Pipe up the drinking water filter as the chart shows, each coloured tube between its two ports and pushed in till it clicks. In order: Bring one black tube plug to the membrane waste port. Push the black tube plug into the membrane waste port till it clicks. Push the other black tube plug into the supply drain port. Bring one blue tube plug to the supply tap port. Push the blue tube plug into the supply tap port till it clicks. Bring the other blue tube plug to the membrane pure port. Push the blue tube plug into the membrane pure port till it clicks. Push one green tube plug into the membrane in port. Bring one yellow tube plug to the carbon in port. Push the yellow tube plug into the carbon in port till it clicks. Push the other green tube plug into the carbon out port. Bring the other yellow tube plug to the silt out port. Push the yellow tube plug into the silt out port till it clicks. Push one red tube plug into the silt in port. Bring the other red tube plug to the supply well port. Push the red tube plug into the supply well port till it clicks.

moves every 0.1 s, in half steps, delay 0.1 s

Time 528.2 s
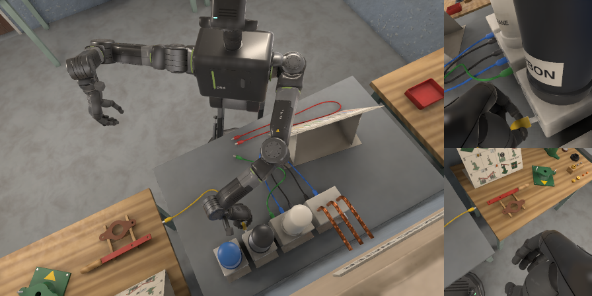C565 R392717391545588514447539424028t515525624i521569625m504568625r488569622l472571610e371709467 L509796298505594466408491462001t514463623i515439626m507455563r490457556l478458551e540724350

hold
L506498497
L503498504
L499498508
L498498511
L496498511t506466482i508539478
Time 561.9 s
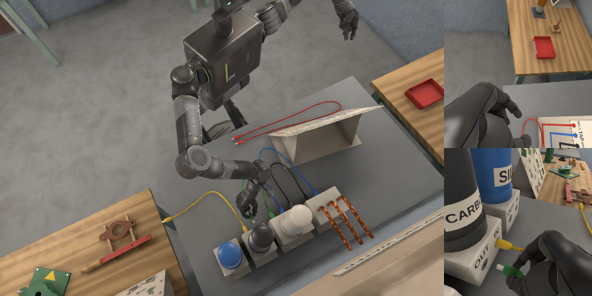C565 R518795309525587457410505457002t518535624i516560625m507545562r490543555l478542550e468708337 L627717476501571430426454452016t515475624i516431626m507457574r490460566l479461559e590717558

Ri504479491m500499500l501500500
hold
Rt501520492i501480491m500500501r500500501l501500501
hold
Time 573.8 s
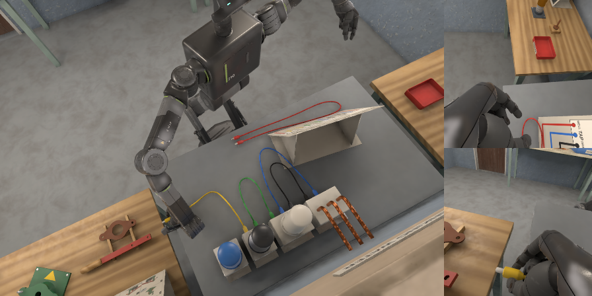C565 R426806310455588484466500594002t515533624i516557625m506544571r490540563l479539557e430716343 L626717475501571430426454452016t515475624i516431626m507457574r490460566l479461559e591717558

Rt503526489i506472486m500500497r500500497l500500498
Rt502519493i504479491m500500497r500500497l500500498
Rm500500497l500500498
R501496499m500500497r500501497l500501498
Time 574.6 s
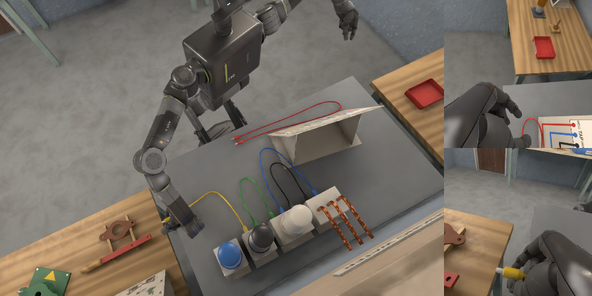C565 R427803310455588483465500594003t515532624i518558626m507544564r491541557l479541552e428714343 L626717475501571430426454452016t515475624i516431626m507457574r490460566l479461559e591717558

R521454492499474501500i497479491m500501499r499501499l500501499
R526468489500464500500t506520494r500501499
R530478487501460501500e500480500
R533478487500460503500t507520493i499480491r500501500
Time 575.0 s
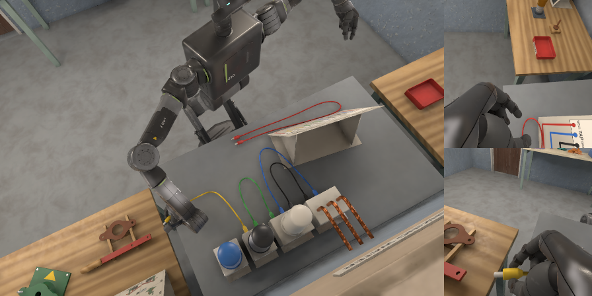C565 R430794308458587476451500587003t513533624i520557626m507545563r490542556l478542551e424710344 L626717475501571430426454452016t515475624i516431626m507457574r490460566l479461559e591717558

R536476487499458501500
R536474487499458501500
R538474488500458500500
R540476488499460501500i503481492
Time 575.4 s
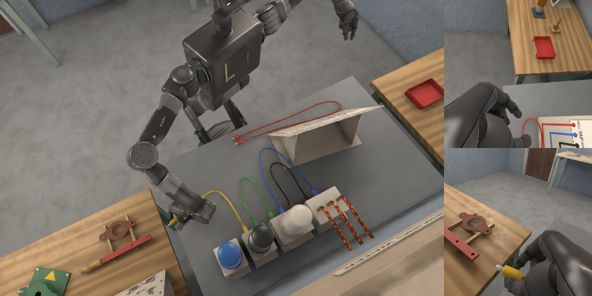C565 R437789305465587465429500571004t518532624i516557626m507545562r490543556l478542551e424707344 L626717475501571430426454452016t515475624i516431626m507457574r490460566l479461559e591717558

R543478488497460500500
R549480488497458500500
R552482487500458500500
R557484487500458500500
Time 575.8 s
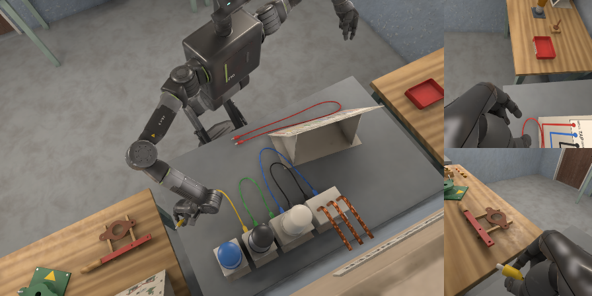C565 R445785302476586456413501549004t519532624i516557626m507545562r490543556l478542551e424705344 L626717475501571430426454452016t515475624i516431626m507457574r490460566l479461559e591717558

R559490489497458500500t500521493
R562496488496458499500
R563504487497458497500
R565508488499458499500
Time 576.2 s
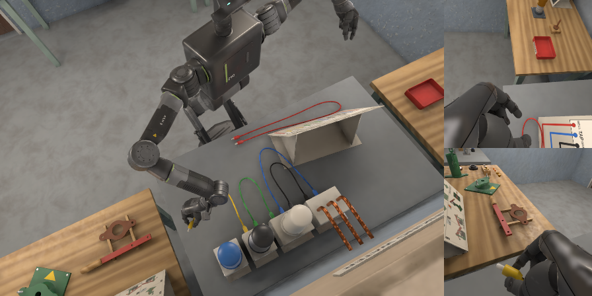C565 R457783300489586450403501522004t518532624i516557626m507545562r490543556l478542551e427704343 L626717475501571430426454452016t515475624i516431626m507457574r490460566l479461559e591717558

R566516490499458499500
R566522490499460499500
R568530491497458497500t500521492
R568534491498458496500t499523491i504478490
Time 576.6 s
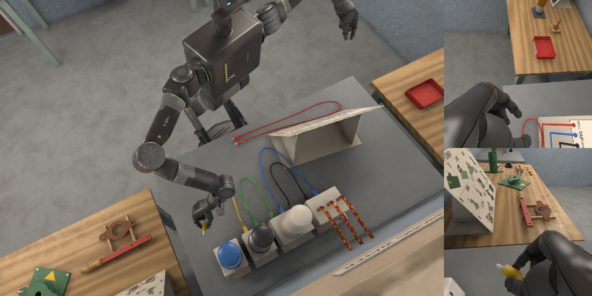C565 R470786298504585448400502495004t518532624i516557626m507545562r490543556l478542551e432705341 L626717475501571430426454452016t515475624i516431626m507457574r490460566l479461559e591717558

R566536492498458496500t500525490i505476489
R562536491500460497500t501529488i505472486
R552528493499466499500t503532485i506468483
R538520494499476499500t504536482i508465480
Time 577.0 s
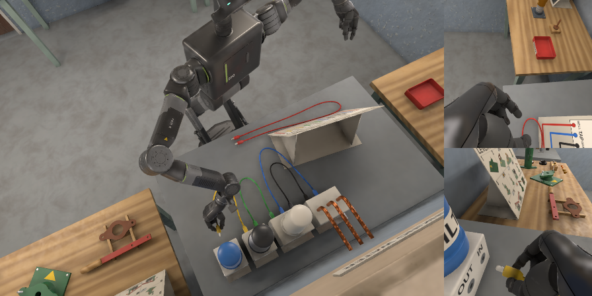C565 R484793296520585451405504468004t516533624i516557626m507545562r490543556l478542551e437707340 L626717475501571430426454452016t515475624i516431626m507457574r490460566l479461559e591717558

R521508498t504539479i508462476
hold
R500500500501498499500
R500500500
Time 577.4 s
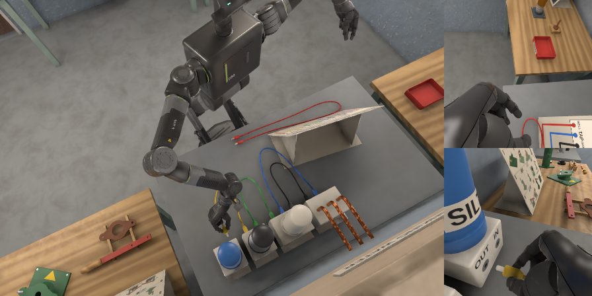C565 R489795296526584452409504458003t516534624i516558626m507545562r490543556l478542551e440708339 L626717475501571430426454452016t515475624i516431626m507457574r490460566l479461559e591717558

hold
hold
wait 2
R504504487503502503500
R510508477507504504500
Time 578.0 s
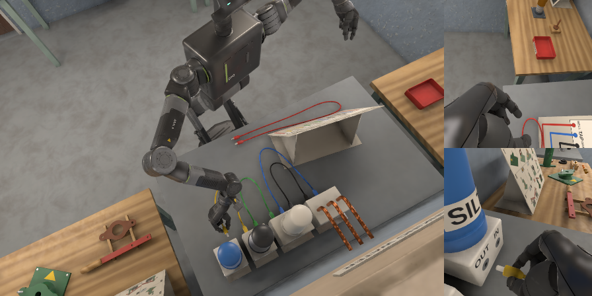C565 R489796296526584453410505457002t516534624i516558626m507545562r490543556l478542551e439708339 L626717475501571430426454452016t515475624i516431626m507457574r490460566l479461559e591717558

R513506474507504504500
R509502481
R506500484
R504500487
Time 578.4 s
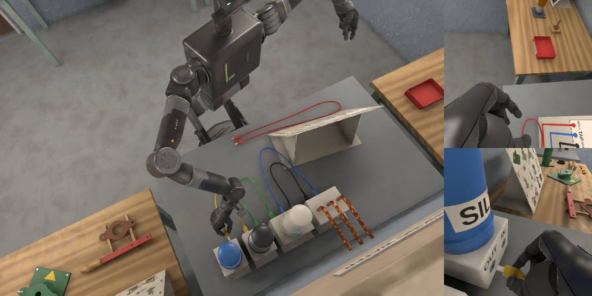C565 R491797292524586456409504459002t516534624i516558626m507545562r490543556l478542551e443709338 L627717475501571430426454452016t515475624i516431626m507457574r490460566l479461559e591717558

R504498487
R505498488
hold
Rt505534483i508463479r500501499
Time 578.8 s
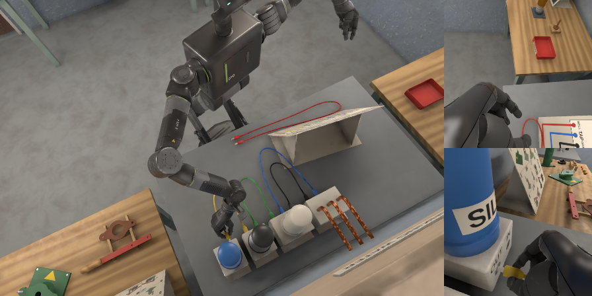C565 R491797290524587456409504459002t515534624i516558626m507545562r490543556l478542551e444709338 L626717475501571430426454452016t515475624i516431626m507457574r490460566l479461559e591717558

Rt506537480i509460475
Rt506539479i509458473
hold
R504498493
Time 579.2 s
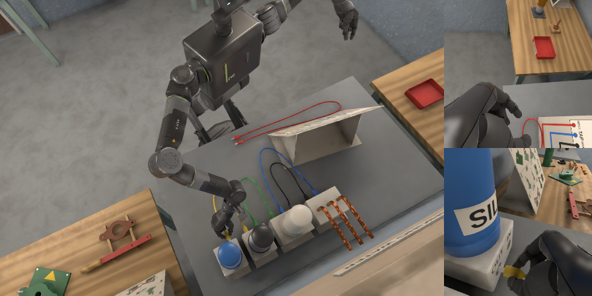C565 R492797289523587456409504460002t515535623i516558626m507545562r490543555l478542551e445709338 L626717476501571430426454452016t515475624i516431626m507457574r490460566l479461559e591717558

R508498488t506538479
R512498484
R516498482
R516498482
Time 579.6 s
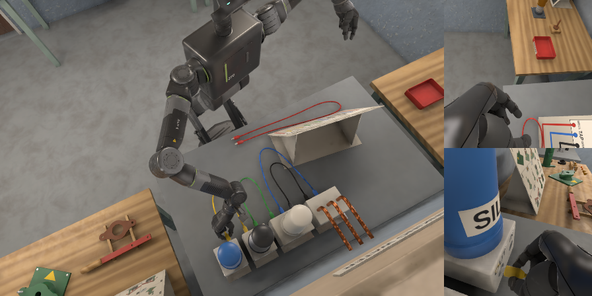C565 R492797288523587456409504460002t513535623i516559626m507545562r490543555l478542551e445709338 L626717476501571430426454452016t515475624i516431626m507457574r490460566l479461559e591717558

R516496479
R517498478
R519498476t510535481i510456472
R519496476t510536481i510456473
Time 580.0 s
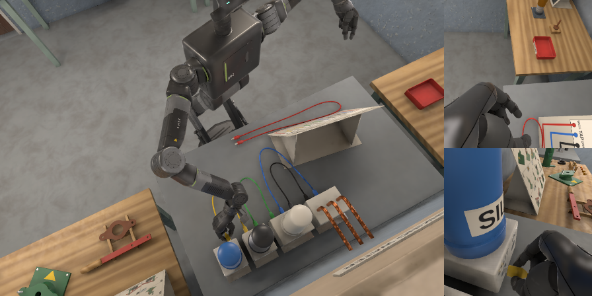C565 R493797287523587456408504460000t510538622i515561626m507545562r490543555l478542551e447710338 L626717476501571430426454452016t515475624i516431626m507457574r490460566l479461559e591717558

R517494481
hold
R519494482
R517496481
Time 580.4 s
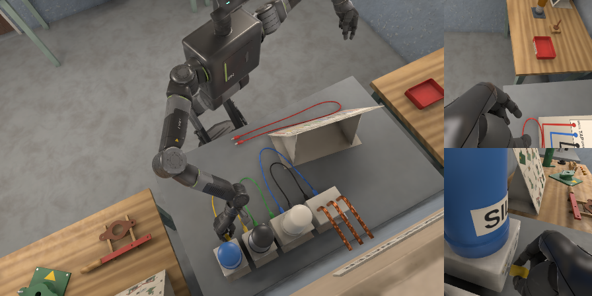C565 R494797287522587456408504461000t508540621i515562626m507545562r490543555l478542551e448710338 L626717476501571430426454452016t515475624i516431626m507457574r490460566l479461559e591717558

R515496481
R506496484t512531482i510454472
R501494490
R497494494
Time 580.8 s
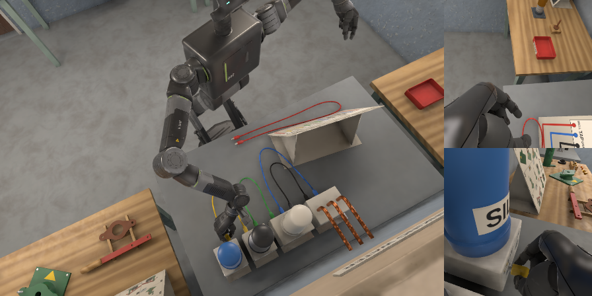C565 R494798286523587456408504460000t507541621i515562626m507545562r490543555l478542551e449710338 L626717476501571430426454452016t515475624i516431626m507457574r490460566l479461559e591717558

R494492497
R494492500
hold
hold
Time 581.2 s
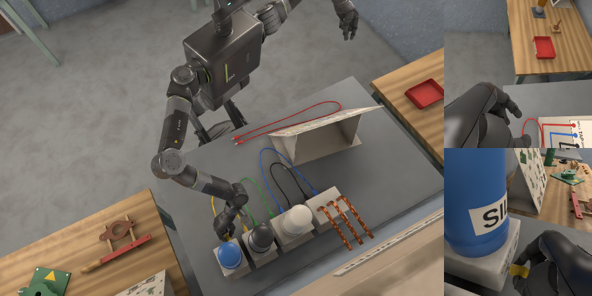C565 R494797287524587456409505460000t509540621i516561626m507545562r490543555l478542551e447710338 L627717475501571430426454452016t515475624i516431626m507457574r490460566l479461559e590717558

R497494497
hold
Rt508526488i507465483
R496494499t503509497i502487496
R493494502t500499500i500501500
R492494506i500502500
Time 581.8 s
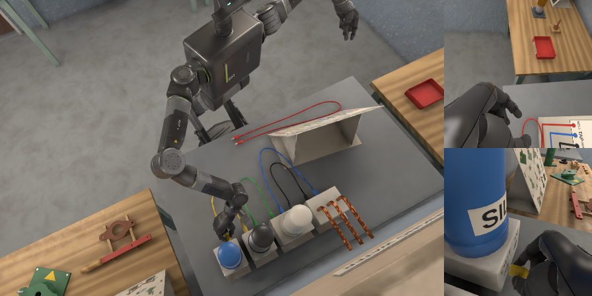C565 R493797287524587456409504459000t508538622i515561626m507545562r490543555l478542551e446710338 L627717475501571430426454452016t515475624i516431626m507457574r490460566l479461559e591717558

R489496512500498500500t501500499i500502500
R488496516500496500500t500501499i500502500
R488498516t501497500i500505500m500500502r500499501l500499501
R492498509500498500500t504492501i500506499r500499502
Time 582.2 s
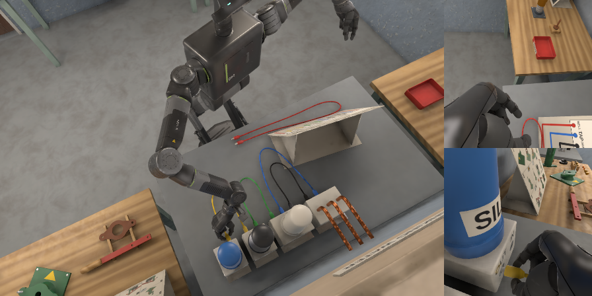C565 R492797289524586456409504458005t509534622i516564626m507545562r490543555l478542551e444709338 L627717475501571430426454452016t515475624i516431626m507457574r490460566l479461559e591717558

R497500503t506490502i499504499m500499507r500498506l501498505
Rt505493502m500498508r500499504l500499503
Rt503501501i500497500m500499509r500498508l501498507
Rt501505501i500495500
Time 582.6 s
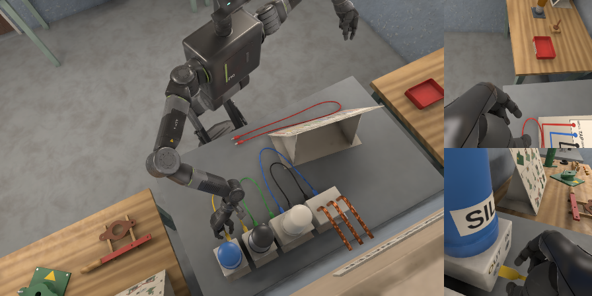C565 R491797290525586456409504458016t514525624i515569625m507544569r490541560l478540555e443709339 L626717475501571430426454452016t515475624i516431626m507457574r490460566l479461559e591717558

Ri500495500
Rt500505500i500495500
Rt500505500i501495500
Rt500505500i501495500
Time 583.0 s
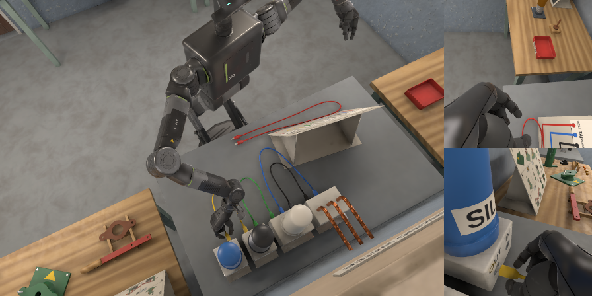C565 R491797290525586456410504458008t515530625i515564625m507544574r490540566l479539559e443709338 L626717475501571430426454452016t515475624i516431626m507457574r490460566l479461559e591717558

Rt500499500i501495500
Rt501508497i501492497
Rt503525490i504477490m500500497r500501498l500501498
Rt505540480i507465480r500500497l501500497
